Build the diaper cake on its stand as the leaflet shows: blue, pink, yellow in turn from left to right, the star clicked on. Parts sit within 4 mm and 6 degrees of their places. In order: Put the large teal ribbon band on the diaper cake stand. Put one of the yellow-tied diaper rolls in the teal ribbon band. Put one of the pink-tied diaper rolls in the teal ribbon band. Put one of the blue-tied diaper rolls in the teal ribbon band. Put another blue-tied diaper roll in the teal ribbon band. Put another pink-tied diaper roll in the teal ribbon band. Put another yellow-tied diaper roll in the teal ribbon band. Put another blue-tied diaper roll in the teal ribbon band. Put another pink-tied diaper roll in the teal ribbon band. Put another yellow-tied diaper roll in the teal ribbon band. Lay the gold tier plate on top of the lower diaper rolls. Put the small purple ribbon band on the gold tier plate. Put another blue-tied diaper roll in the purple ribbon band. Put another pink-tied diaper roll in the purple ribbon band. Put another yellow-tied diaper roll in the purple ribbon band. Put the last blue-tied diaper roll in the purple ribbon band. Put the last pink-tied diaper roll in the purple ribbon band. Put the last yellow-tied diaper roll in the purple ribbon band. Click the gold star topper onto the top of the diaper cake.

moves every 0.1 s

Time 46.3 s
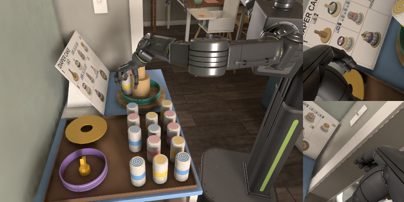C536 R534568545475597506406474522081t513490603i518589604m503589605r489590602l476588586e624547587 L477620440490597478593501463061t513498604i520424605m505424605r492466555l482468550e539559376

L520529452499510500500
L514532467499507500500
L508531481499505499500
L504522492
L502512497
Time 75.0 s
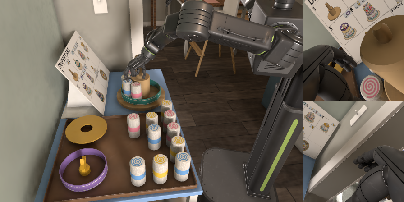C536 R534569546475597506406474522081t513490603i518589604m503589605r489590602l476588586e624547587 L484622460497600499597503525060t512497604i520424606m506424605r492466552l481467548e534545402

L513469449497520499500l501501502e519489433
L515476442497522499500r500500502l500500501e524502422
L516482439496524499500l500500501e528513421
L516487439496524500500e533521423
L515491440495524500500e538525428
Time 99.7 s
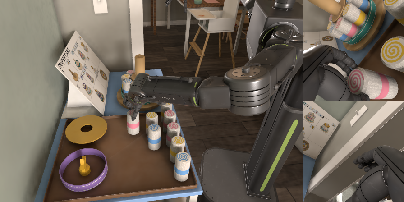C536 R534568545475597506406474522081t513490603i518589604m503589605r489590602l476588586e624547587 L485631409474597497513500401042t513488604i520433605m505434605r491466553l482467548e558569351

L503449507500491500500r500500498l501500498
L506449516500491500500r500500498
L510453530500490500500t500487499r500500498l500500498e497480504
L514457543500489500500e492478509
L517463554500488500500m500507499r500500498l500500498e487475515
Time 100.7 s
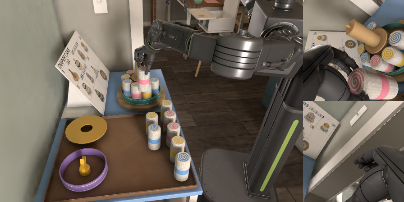C536 R534568545475597506406474522081t513490603i518589604m503589605r489590602l476588586e624548587 L495602444477597488544499410042t513489605i521434605m505434605r492466548l482466544e551552361

L520485567501486500500e473473551
L520487567501486500500
L520490568501486500500
L518494567501487500500
L516502562501488500500e482489565
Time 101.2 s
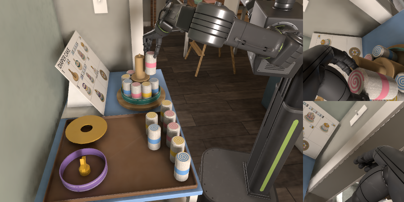C536 R534568545475597506406474522081t513490603i518589604m503589605r489590602l476588586e624547587 L502598472480597484561499420042t513489605i521434605m505434605r492466548l482466544e540542384

L514510555501490501500
L511520541501492501500
L507525527501495501500
L504520513501497500500
L502512505
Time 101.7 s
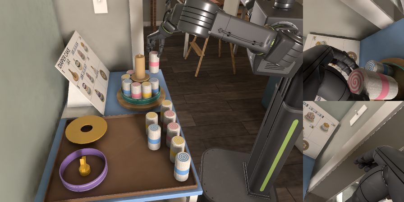C536 R534569546475597506406474522081t513490603i518589604m503589605r489590602l476588586e624547587 L505605486481597482568500426042t513489605i521434605m505434605r492465548l482466544e535543402

hold
hold
hold
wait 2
L500499498
L500499497
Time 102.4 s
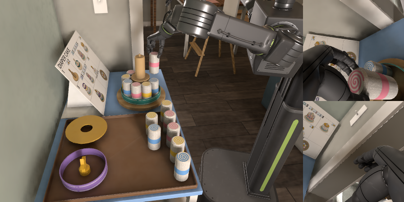C536 R534569545475597506406474522081t513490603i518589604m503589605r489590602l476588586e624547587 L505606486481597483568500426042t513489605i521434605m505434605r492465548l482466544e535544403

hold
L501499497
hold
hold
hold
L500512498500499498500
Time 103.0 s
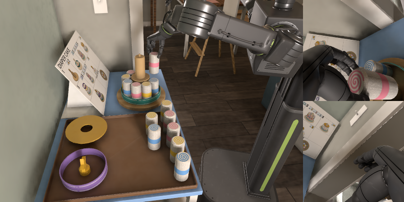C536 R534568545475597506406474522081t513490603i518589604m503589605r489590602l476588586e624547587 L505606486481597483568500426042t513489605i521434605m505434605r492465548l482466544e535544403

L499526498501499497500e495515502
L499541498501500497500e493522504
L499549498501500498500e493525505
L500547498
L501542498
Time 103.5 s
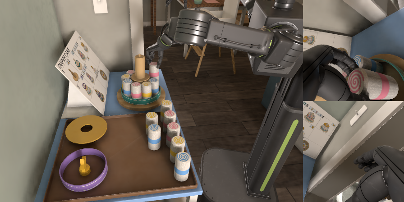C536 R534569545475597506406474522081t513490603i518589604m503589605r489590602l476588586e624548587 L505621486485597483568498427042t513489605i521434605m505434606r492466548l482466544e533552404

L502534498
L502529497
L502523496
L502517496
L502510497
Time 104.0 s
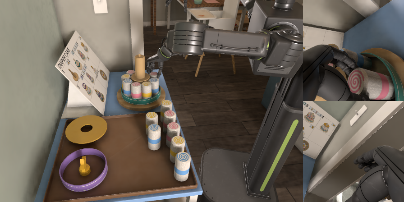C536 R534568545475597506406474522081t513490603i518589604m503589605r489590602l476588586e624548587 L505632485485597484568498427042t513489605i521434605m505434606r492466548l482466544e531559405

hold
hold
hold
hold
L500502499t501493499i499503500m500504499
Lt501500500i500500501m500501500
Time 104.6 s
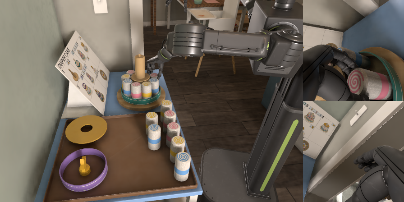C536 R534568545475597506406474522081t513490603i518589604m503589605r489590602l476588586e624548587 L505634485485597484568499427042t512489605i520434605m505434605r492466548l482466544e531560405

Lt500501500i500499500m500499500
Lt500501500i500498500m500498500
L501496499t500502500i500498499m500497500
L501490499t500502500i500497500m500497500
L501482498t500507500i500492500m500491500r500500502l500500501
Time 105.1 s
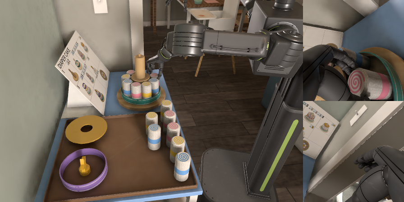C536 R534569545475597506406474522081t513490603i518589604m503589605r489590602l476588586e624548587 L505633485485597484568498427049t512492605i521430605m505431606r492466548l482466544e531560405

L501477498r500501505l500500503e502485498
L503471495l500501504e504479493
L505468489500501500500
L507468476500502500500i499500500r500500502
L509471463r500500502l500500501
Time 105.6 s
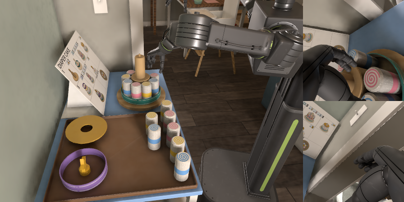C536 R534569546475597506406474522081t513490603i518589604m503589605r489590602l476588586e624548587 L506623482484597484567499426061t512498605i520424605m505423605r492467553l482467548e533552400

L507479449500502500500l501500501
L505487439500502501500r500500502l501500501e519492441
L502494433499502501500l500500501
L499498431l500500501
L497501431l500500501
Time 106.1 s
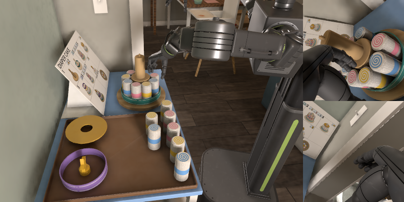C536 R534568545475597506406474522081t513490603i518589604m503589605r489590602l476588586e624547587 L508617459482597485565500424062t512498605i520424605m505423605r492467556l482467549e541550377

L496502431499499500500
L496503431499498501500
L495505431499497501500
L495510432499496501500
L495516434499495500500
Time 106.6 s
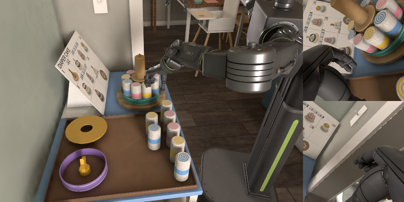C536 R534568545475597506406474522081t513490603i518589604m503589605r489590602l476588586e624547587 L505619429482597483568500426062t512498605i520424605m505423605r492467556l482467550e557556354

L496523442499495501500e537528467
L497529452499495501500e528527478
L498532467
L499530481
L500521491
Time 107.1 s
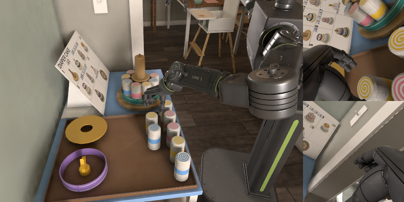C536 R534568545475597506406474522081t513490603i518589604m503589605r489590602l476588586e624548587 L504631413482597482571500430062t512498605i520424605m505423605r492467556l482467550e568566344

L501511497500499500500
hold
hold
L501499500
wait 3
L501499501
hold
L501499501
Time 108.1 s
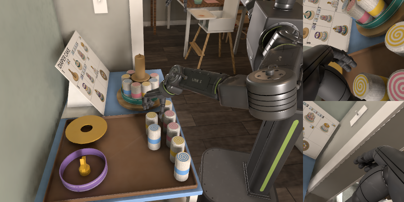C536 R534568545475597506406474522081t513490603i518589604m503589605r489590602l476588586e624548587 L504633413482597482572500430062t512498605i520424605m505423605r492467556l482467550e567567345

hold
hold
L501508501t500495500i500505500m500505500
L501515501t500489500i500511500m500511500
L501516501t500489500i500511500m500512500
L501511500t500499500i500500499m500501500
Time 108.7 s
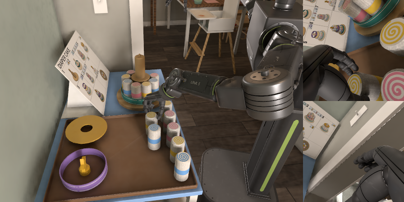C536 R534568545475597506406474522081t513490603i518589604m503589605r489590602l476588586e624548587 L504637413482597482572500430043t513489605i520435605m505433606r492467556l482467550e566567345

Lt500495499i500502499m500502499r500500499l500500499
Lt501490499i500504500m500505499r500500497l500500498
Lt501488499i500506500m500507499l501500498
L501498500t500489499i500506500m500508499l501499498
L500490500t500488498i500505499m500510498r500500498l501499498
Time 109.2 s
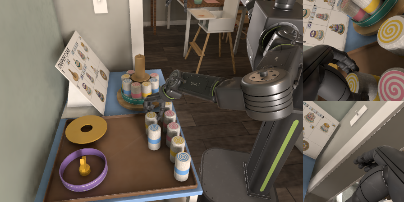C536 R534568545475597506406474522081t513490603i518589604m503589605r489590602l476588586e624548587 L504637413482597482572500430039t513487605i520437605m505433605r492467553l483467547e566568345

L500479500r500500498
L500464500r500500498l500500498
L501452501r500500498l500500498
L502449509
L502451520r500500498l500500498e491481507
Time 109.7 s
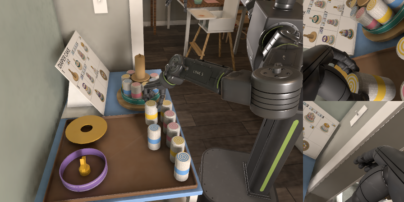C536 R534568545475597506406474522081t513490603i518589604m503589605r489590602l476588586e624548587 L504622414482597482572500430039t513487604i520438605m506433605r492467550l482466545e569565344

L502457537
L503462551499499500500
L505467562r500499499l500499499
L507471567
L508475569e458472552
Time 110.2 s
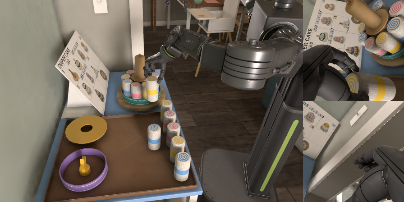C536 R534569545475597506406474522081t513490603i518589604m503589605r489590602l476588586e624547587 L505608436482597481572499431038t513487604i520438605m506433605r492466548l482465543e555555355

L508479570e461472557
L508481571r499499499
L507481571
L505483572501499500500
L503485572e478485569
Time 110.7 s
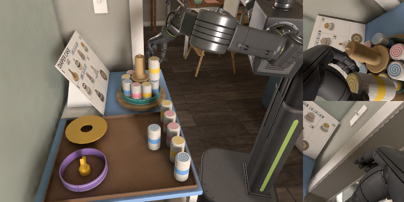C536 R534568545475597506406474522081t513490603i518589604m503589605r489590602l476588586e624547587 L507600465483597480573499432038t513487604i520438605m506433605r491465547l482465543e541545380

L498488572e482489571
L494492570e487494570
L488501565e489504565
L484511556e492511558
L484521541
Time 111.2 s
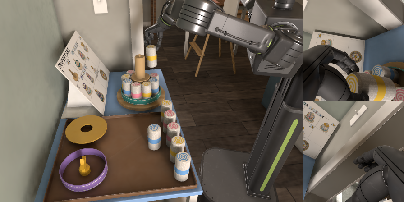C536 R534569546475597506406474522081t513490603i518589604m503589605r489590602l476588586e624547587 L503600492484597480573499432038t513487604i520438605m506433605r491465547l482465543e535543408

L487526526
L492521512
hold
L499505499
hold
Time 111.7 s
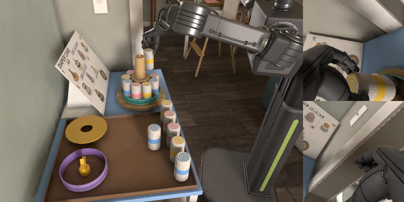C536 R534568545475597506406474522081t513490603i518589604m503589605r489590602l476588586e624547587 L500606497483597481573499432038t513487604i520438605m506433605r491465547l482465543e533548415

hold
hold
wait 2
L500499497
hold
hold
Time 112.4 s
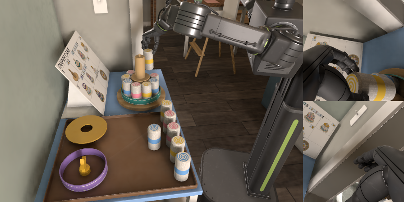C536 R534569545475597506406474522081t513490603i518589604m503589605r489590602l476588586e624548587 L500606497483597481573500432038t513487604i520438605m506433605r491465547l482465543e533548415

hold
hold
L503513499499500502500
L504527499498500503500
L504542499e496519509
L502549499e495525509
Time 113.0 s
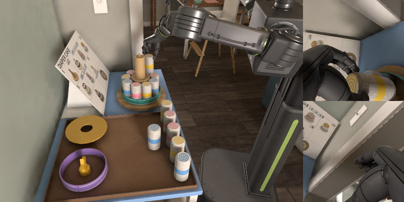C536 R534568545475597506406474522081t513490603i518589604m503589605r489590602l476588586e624548587 L500613497481596480573500432038t513487604i520438605m506433605r491465547l482465543e533551416

L501547499e496524508
L501542499
L502535499500501500500
L502529499
L501522499
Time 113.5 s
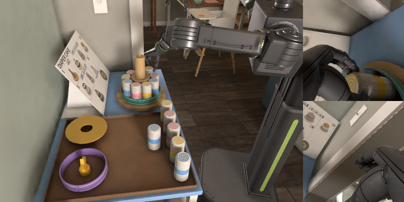C536 R534568545475597506406474522081t513490603i518589604m503589605r489590602l476588586e624547587 L500631497480596479573500431038t513487604i520438605m506433605r491465547l482465543e531560419

L501517499
L501510499t499488498i499503500r500499499
hold
hold
hold
hold
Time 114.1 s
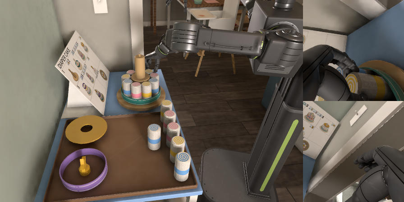C536 R534568545475597506406474522081t513490603i518589604m503589605r489590602l476588586e624547587 L500634497480596479573500431038t512487604i520438605m506434605r491464547l482465543e531563419

L501501499t500491499i500502500m500507499
L502501500t500497500i500501500m500502500
L503501502t500501500i500499500m500499500
L505499503t500501500i500498500m500499500
L507495505t500502500i500497500m500498500
L509490507t500502500i500497500m500498500
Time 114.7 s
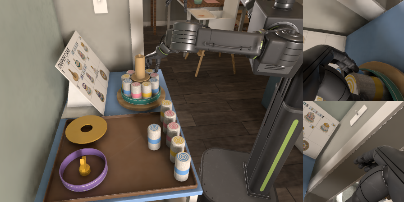C536 R534569546475597506406474522081t513490603i518589604m503589605r489590602l476588586e624547587 L502635498480596479573500431042t512488604i520436605m506432606r491464547l482465543e531563420

L509482507t500502500i500497500m500498500r500500501
L508477506t501502500i500496500m500499500l501502502e502486505
L505481503r500502505l500501504e502487504
L503488502m500501500r500501503
L502495500r500501505l500500502
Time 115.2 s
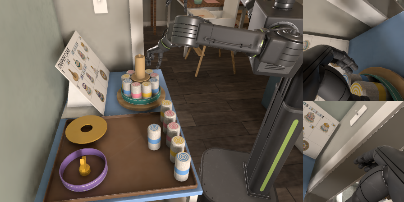C536 R534569545475597506406474522081t513490603i518589604m503589605r489590602l476588586e624547587 L504628501480596479573500431047t513491604i520432605m506430606r492466550l482467545e532559422

Ll500500503
Lr500501504
Lr500500502
L501492497500502499500t500494500i500506500m500506500r500500502l501500502
L501480495499506498500t500488500i500511500m500512500
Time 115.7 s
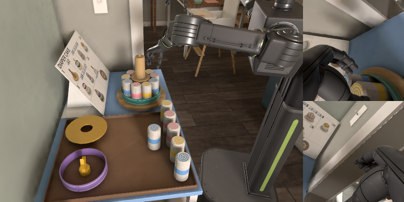C536 R534569545475597506406474522081t513490603i518589604m503589605r489590602l476588586e624547587 L504627501480596479572500431045t513490604i520433605m506432606r492466555l482467549e532558422

L503467487497512496500t500488500i500512500m500512500
L504459476495518493500t500498500i500501500m500502499
L504458461492525491500t500494499i500503500m500503499r500500498l500500499
L502461447490531489500t500498500r500500499l500501500
L498469437487535489500i500502500
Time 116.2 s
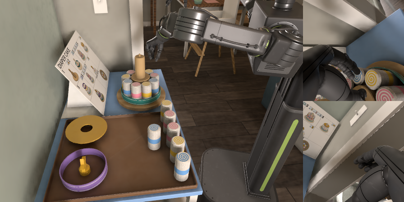C536 R534569546475597506406474522081t513490603i518589604m503589605r489590602l476588586e624547587 L505615493483596477556490418024t513479604i520442605m506442605r492466555l482467550e533550408

L492478432486537489500t500494499i500504499m499504499r500500499l500500499e508495447
L487488432484538491500t500499500i500501500m499500500r500500501l500499500
L482496434483538492500t500496499i500502500m500501500r500499500
L478503437481538494500t500502501i500498501m500498501r500500501l500500501
L475508439480538496500i500499501m500499501e502509485
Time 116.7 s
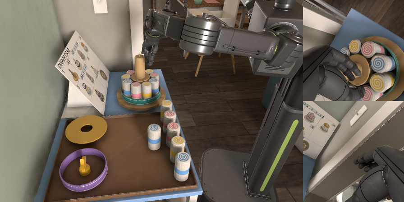C536 R534568545475597506406474522081t513490603i518589604m503589605r489590602l476588586e624548587 L499608464479591465501464407018t513475604i520445605m505445605r492466555l482467550e536551389

L472512442480538499500e502501492
L470515444480538501500i500501500
L468519445480538503500
L466522446480538505500
L464526446480538508500
